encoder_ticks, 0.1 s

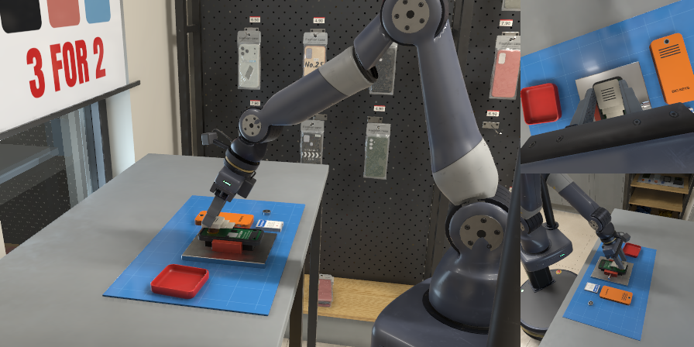R joints -23 28 95 10 31 162, 523 217 76, 38 25 -89, 56 -83 0, 39. Torso joints 431. Camera -278 862 518, 68 -66 -32, -70 -72 0
1787,2364,3129,2158,2396,3890,39,431

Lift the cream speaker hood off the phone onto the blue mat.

1787,2388,3074,2152,2428,3895,26,431
